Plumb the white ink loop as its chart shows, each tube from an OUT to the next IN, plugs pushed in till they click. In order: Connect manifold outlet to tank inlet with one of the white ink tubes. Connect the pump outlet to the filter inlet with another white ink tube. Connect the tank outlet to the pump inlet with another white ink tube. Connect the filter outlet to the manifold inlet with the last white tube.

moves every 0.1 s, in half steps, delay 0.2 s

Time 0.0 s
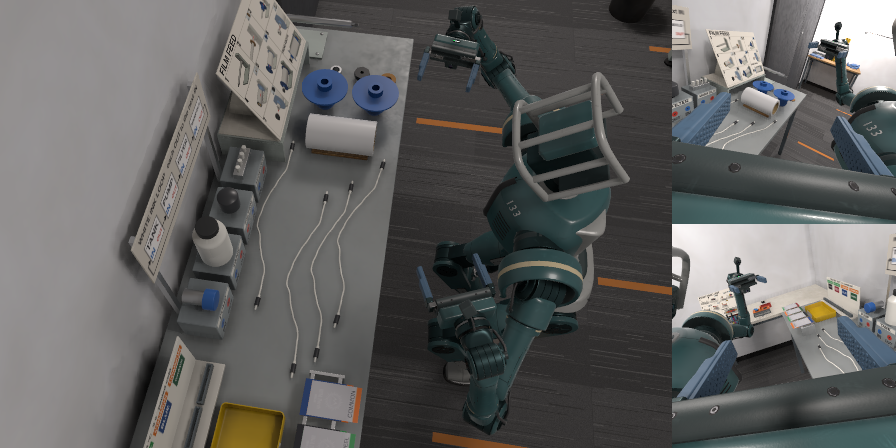C561 R562770501468507405405502532110e616830569 L555776384476506597597498524110e582846324

hold
R500496500 L500496500
R500488500e500488500 L500488500e500488500
R500476500e500476500 L500476500e501476502
R500464500e500464500 L500464500e501464502
R500454500e500454500 L500454500e499454498
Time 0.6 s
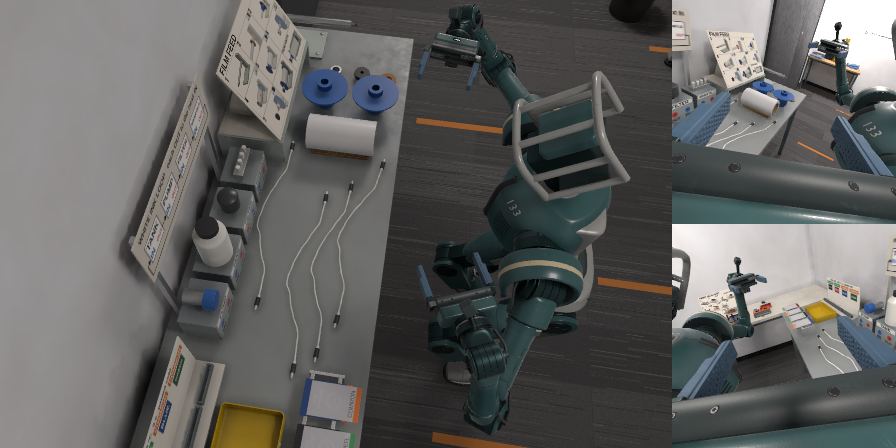C561 R562769501468507405405502532110e616829569 L555774384476506597597498524110e582845323

R500446500e499446503 L500446500e497446495
R500448500e499448503 L500448500e499448494
R500458500e500458500 L500458500e500458500
R500458500e500458500 L500458500e500458500
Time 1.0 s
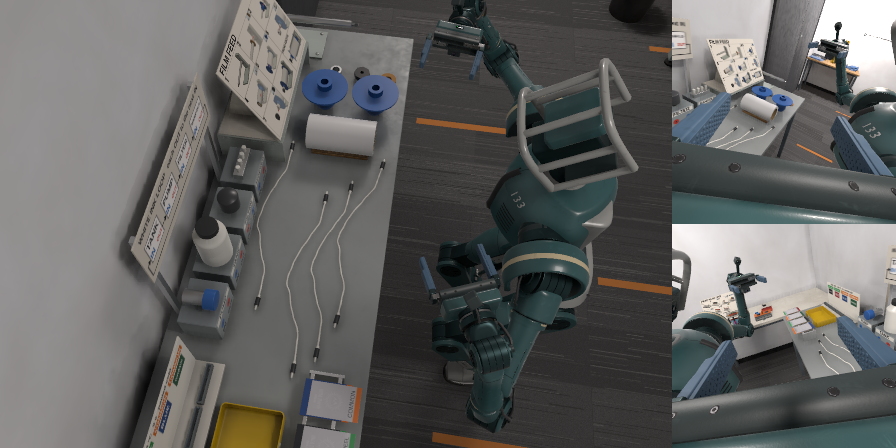C561 R562758501468507405405502532110e616819570 L555764384476506597597498524110e582835323

R500458500e500460500 L500460500e500460500
R500462500e500462500 L500462500e501462502
R500460500e500460500 L500458500e500458500
R500460500e500460500 L500458500e500460500
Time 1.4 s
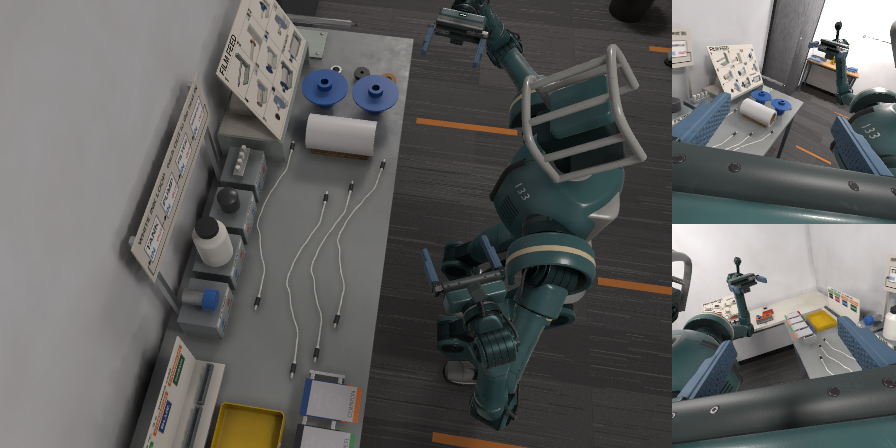C561 R562750501468507405405502532110e616810570 L555756384476506597597498524110e582826323

R500460500e500460500 L500460500e500460500
R500462500e500462500 L500462500e501462502
R500460500e500460500 L500460500e500460500
R500460500e500460500 L500460500e500460500
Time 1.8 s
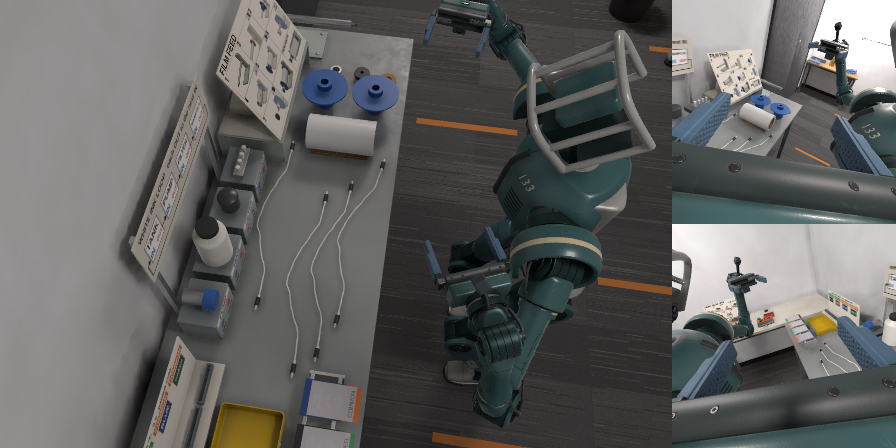C561 R562741501469507405405502532110e616801570 L555746384476506597597498524110e582817323

R500460500e500460500 L500460500e500462500
R500460500e500460500 L500462500e501462502
R500466500e501466497 L500466500e500466504
R500476500e502476495 L500476500e502476508
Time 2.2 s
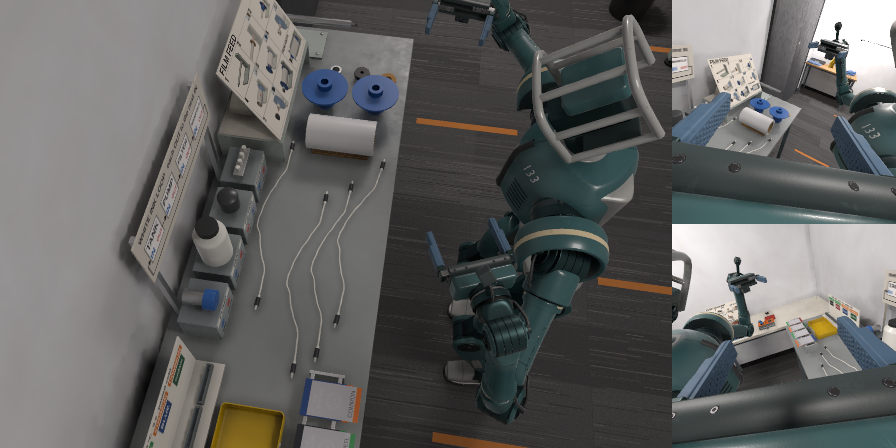C561 R562732501469507405405502532110e616793570 L555737384476506597597498524110e582808323

R500488500
L500498500
hold
hold
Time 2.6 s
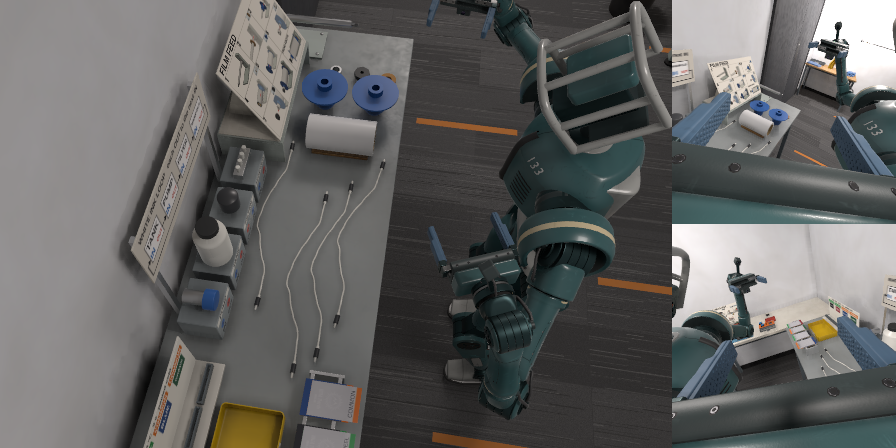C561 R562728501468507405405502532110e616787569 L555734384476506597597498524110e582803324

hold
hold
B505503500
B515508500
B527514499
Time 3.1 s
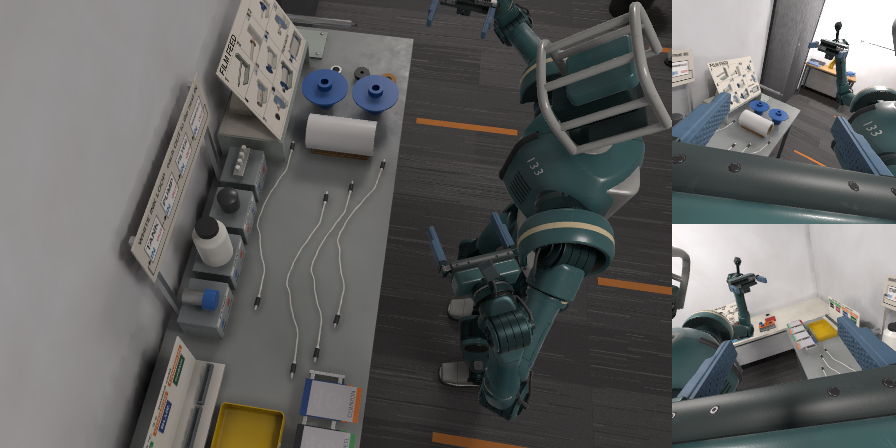C561 R562728501469507405405502532110e616787569 L555733384476506597597498524110e582803324

B539520499
B548525499
B553527499
B555528499
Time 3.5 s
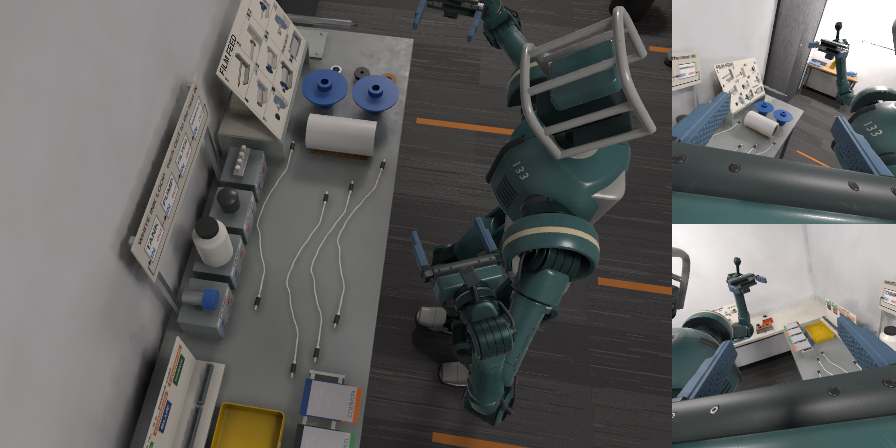C561 R552727498468507405405501532110e606787566 L544733380476506597597499524110e571803320

B554528499
B550527499
B543523499
B534518500
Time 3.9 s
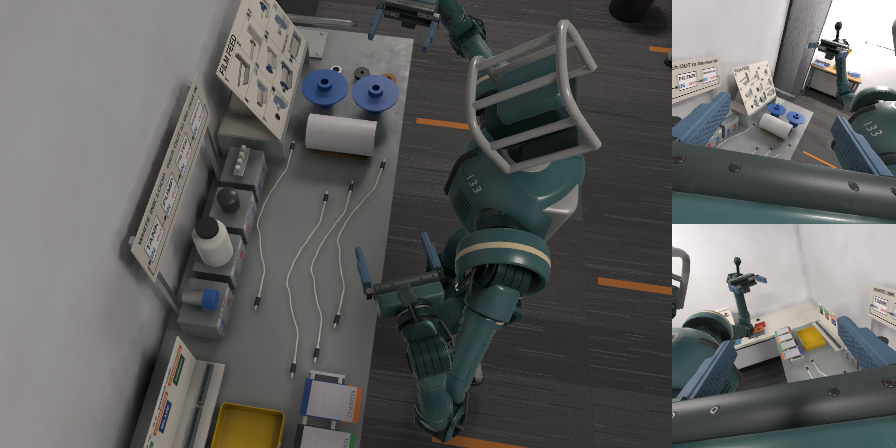C561 R526728490468507406405502532110e581787557 L519733372476506597597498524110e546803312

B523512500
B511505500
hold
hold
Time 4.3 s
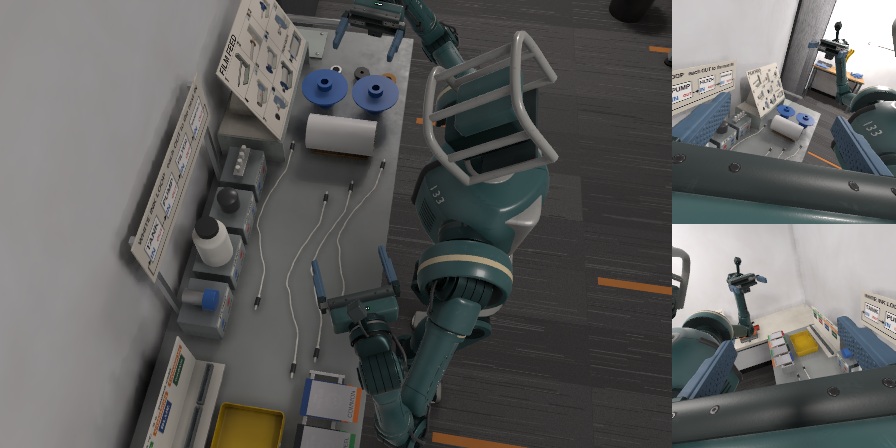C561 R509728484468507406405502532110e565787552 L502734366477506597597498524110e529803306

hold
hold
hold
hold
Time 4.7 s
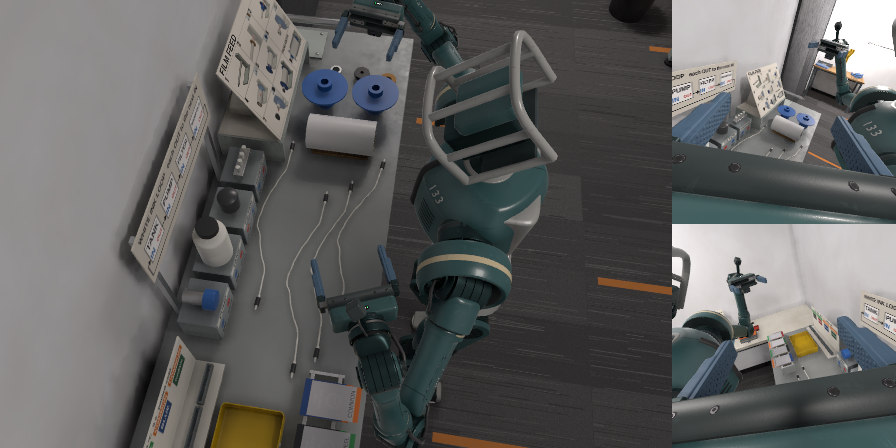C561 R510727484468507406405501532110e565787552 L502733367476506597597499524110e529803306

hold
R498496496493498499500 L496486505502506495496
R495492491486498499493 L488470511505512488488
R489486483473494496500 L478448523510522481500
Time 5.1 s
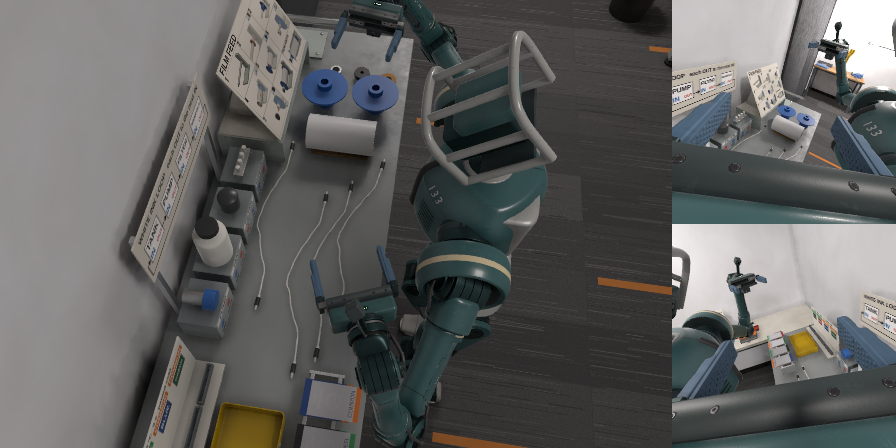C561 R510727484468507405405502532110e564787552 L502733367477506597597498523110e529803306

R486478478462492493489 L471432531515528474491
R479474475451490493500 L466430539524530464500
R474476473444492489495 L466438541532530458491
R469484476442494486500 L464460542539524454500
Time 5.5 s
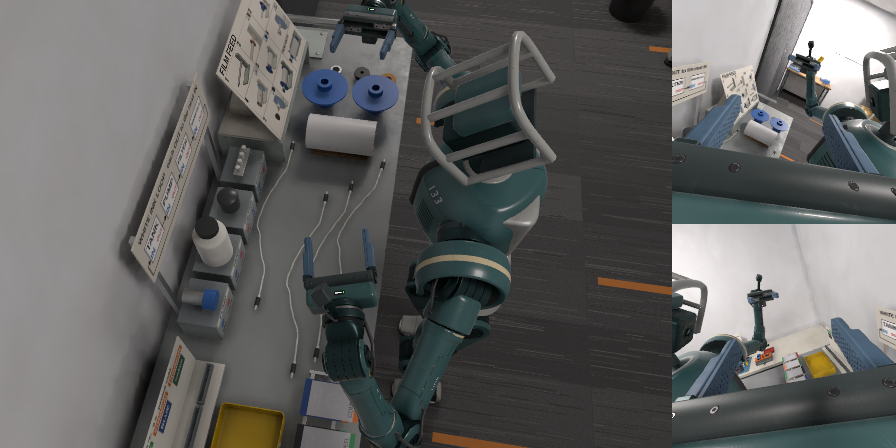C561 R507724480472486405404512526098e561793549 L497721372495501600598481505089e526792301

R462494484444498480494 L462484543541514453493
R455510493447502474500 L459510545543508449500
R449524498450506470494 L456528544543502449492
R443540504454510466500 L451552545540494449500
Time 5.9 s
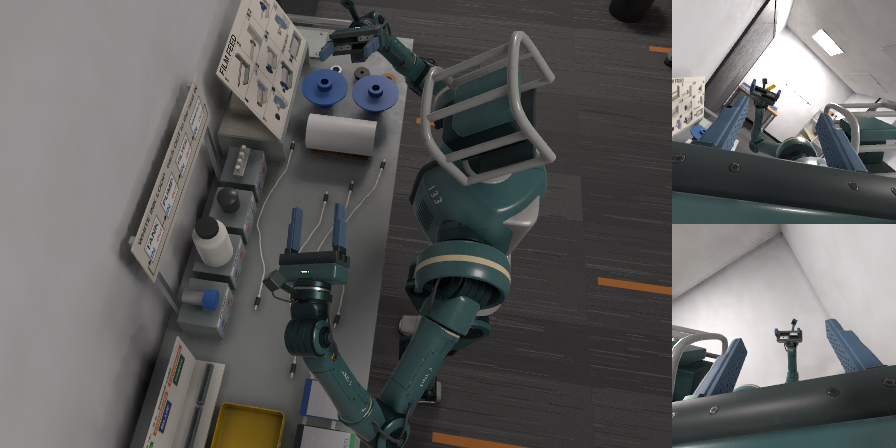C561 R500721476472452417406532513087e556807540 L489714382507473596585452481074e519791304

R440552507457512462494 L447570545536490449494
R437566509461516457500 L442590545531486447500
R433578511464516454495 L439602547524480448493
R434590513469516451500 L440614544519478451500
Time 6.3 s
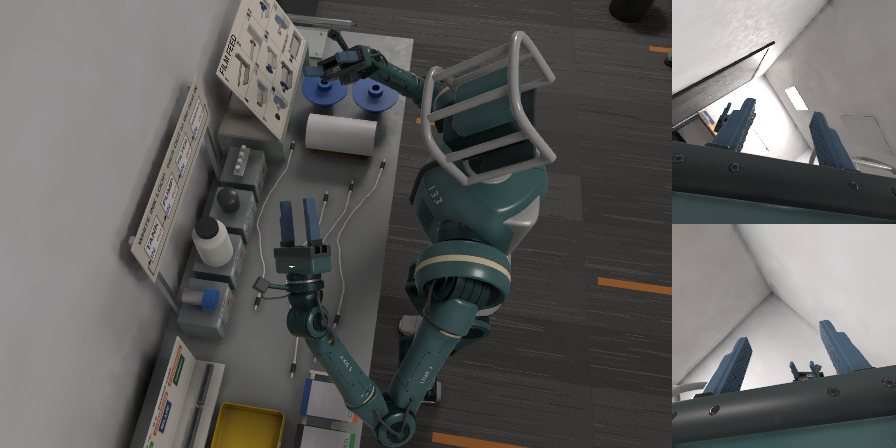C561 R487730477451437439419559504075e562817533 L478726391488447584563430466060e525807311

R435598515473518451495 L443618542512476455495
R440608514477518449500 L445624541506476456500
R442618515480518447494 L444626539500476457495
R447624515484520445500 L446632538493474458500
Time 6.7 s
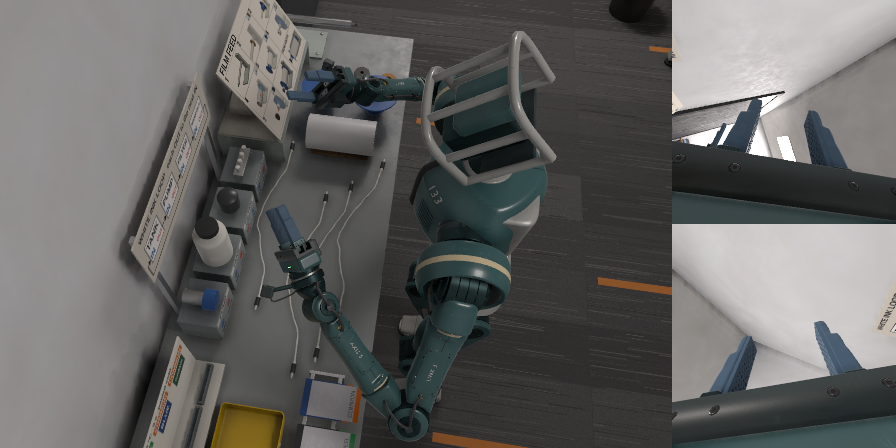C561 R473750479424448460445583496065e570814537 L465750401456447573541416464047e535818316

R450628516486520444495 L449634537487472459495
R456632515487520443500 L452638533483472459500
R463634516490518444495 L453640530478474460500
R469636514494518442500 L456638528475474459500
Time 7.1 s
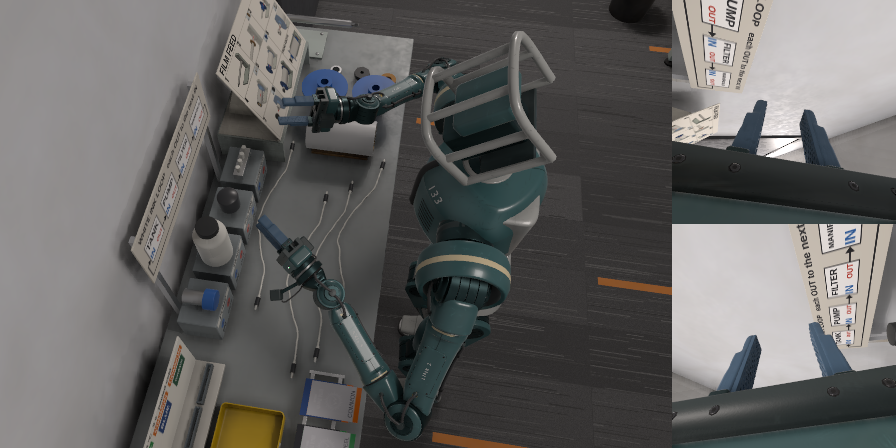C561 R462777483405480477482598490054e570807542 L453779410429468563519405475037e535817315

R475636513495518441494 L461636525473474458500
R482634512498516442500 L466632521467474456500
R486632512501516443495 L471628513462476455503e444498544
R491628514503516442500 L473624510459476454500e444500553
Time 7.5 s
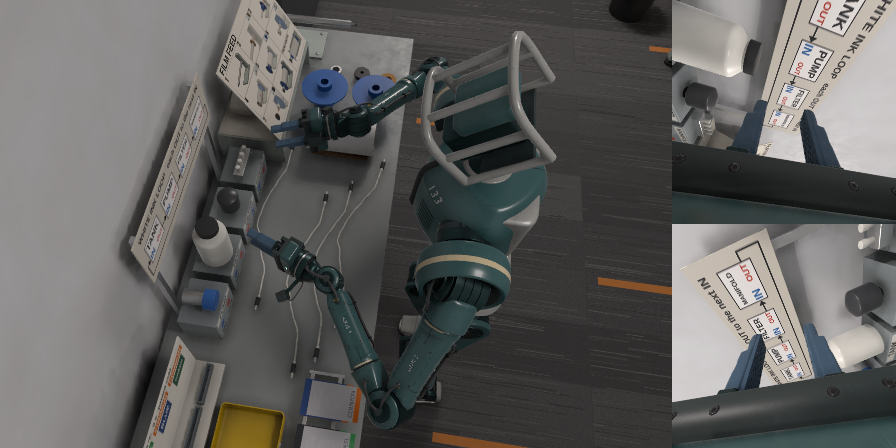C561 R455806486403520491522596484043e564806542 L444808416414503550493400493037e526817320

R498624513504516441500 L478620505459476454497e448506564
R502616512509514441500 L485610501458476452500
R505608513512512443500 L491596496458476452500
R509596516515510444500 L498578492460476451500
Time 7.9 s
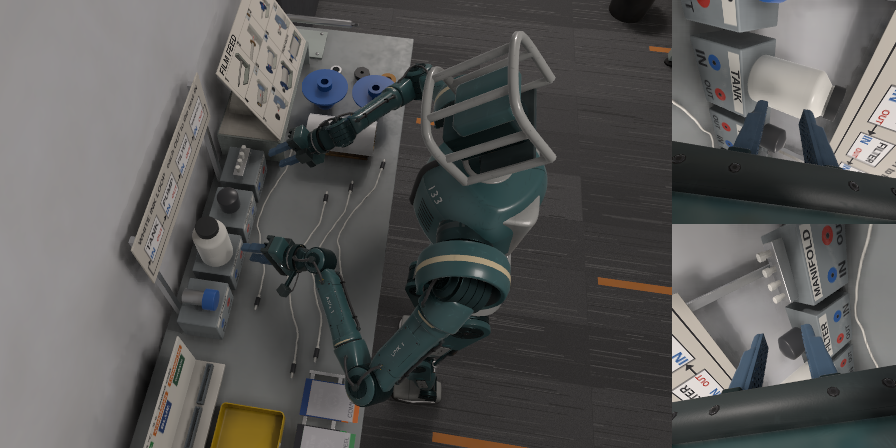C561 R453833489420560503558579482038e554808538 L438834418415544527459410517036e515818331

R510586518517510443503 L507564487461476453500
R510572518521508443500 L511550483463476452500
R510558519525506445500 L513544482462474450500
R509540520528502446495 L514540483462474450500
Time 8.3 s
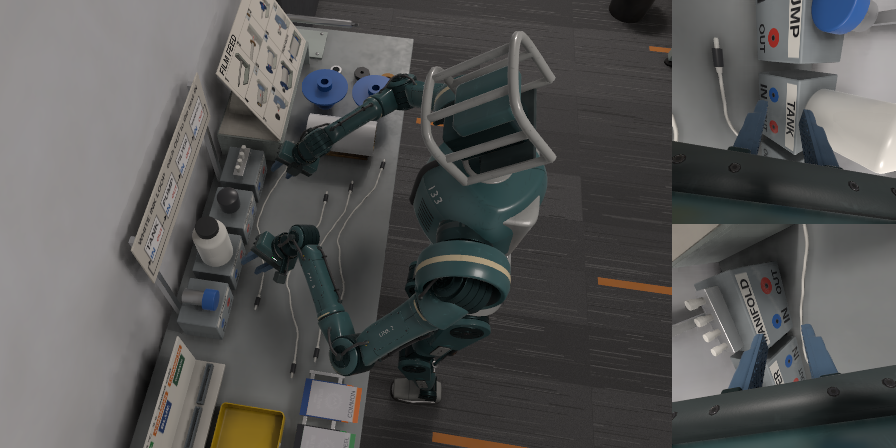C561 R455853492452586516585551484041e542811531 L438851416434575496428438530036e506818348

R508528523529500448500 L516538484463476452500
R506524524525498454500 L515538481467478456500
R504528525523498463500 L513540477470480462500
R504532525518498474500 L509542475478486471500
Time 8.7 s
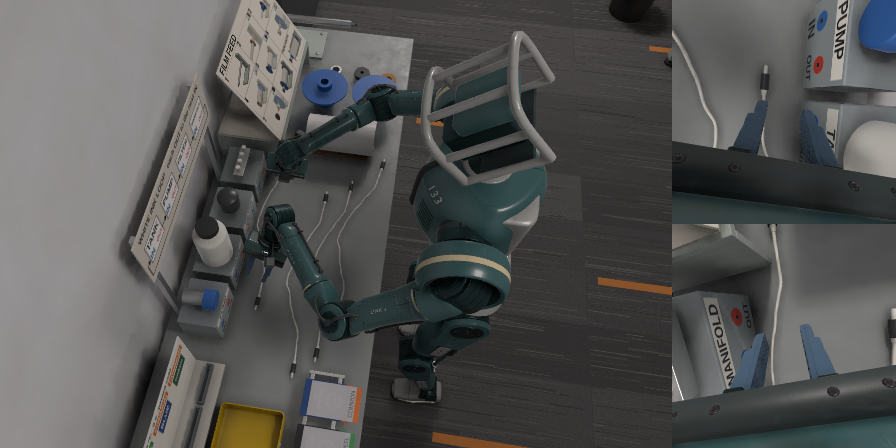C561 R457862497488593535598517490036e528809519 L441860413468588464406477527036e500814366

R503534523512500484500 L503542476486492483500
R502530520505500493500 L500536479493496492500
R499520512 L497524486
R501510506 L498512492
